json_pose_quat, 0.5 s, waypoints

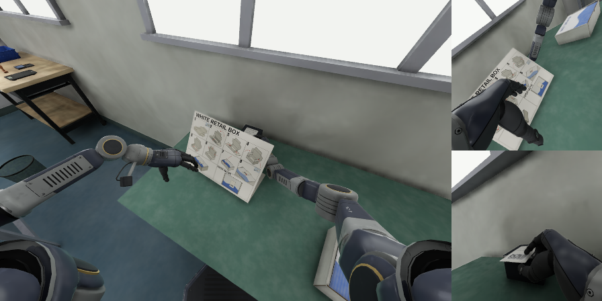R 739 -150 838, 68 61 -40, 71 -43 56, 13, tips 15 27 124, 15 67 125, 7 43 74, -10 40 66, -21 39 60. L 430 171 961, 7 -20 -98, -29 93 -21, 96, tips 15 12 123, 21 -106 124, 4 -107 125, -13 -107 122, -28 -104 102. Base. Head 0 48. Camera 113 1 1452, 67 0 -75, 0 -100 0
{"right": {"position": [0.739, -0.150, 0.838], "rotation": [0.020, -0.642, -0.535, -0.549], "gripper": 0.013, "thumb": [0.015, 0.027, 0.124], "index": [0.015, 0.067, 0.125], "middle": [0.007, 0.043, 0.074], "ring": [-0.010, 0.040, 0.066], "little": [-0.021, 0.039, 0.060]}, "left": {"position": [0.430, 0.171, 0.961], "rotation": [0.018, -0.151, 0.983, -0.103], "gripper": 0.096, "thumb": [0.015, 0.012, 0.123], "index": [0.021, -0.106, 0.124], "middle": [0.004, -0.107, 0.125], "ring": [-0.013, -0.107, 0.122], "little": [-0.028, -0.104, 0.102]}, "base": [0.000, 0.000, 0.000], "head": [0.001, 0.839]}

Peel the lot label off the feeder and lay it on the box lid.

{"right": {"position": [0.739, -0.150, 0.839], "gripper": 0.003, "thumb": [0.015, 0.035, 0.125], "index": [0.016, 0.061, 0.125], "middle": [0.006, 0.044, 0.074], "ring": [-0.010, 0.040, 0.067]}, "left": {"thumb": [0.014, 0.012, 0.123], "index": [0.022, -0.106, 0.124], "middle": [0.004, -0.105, 0.126], "little": [-0.028, -0.105, 0.102]}}
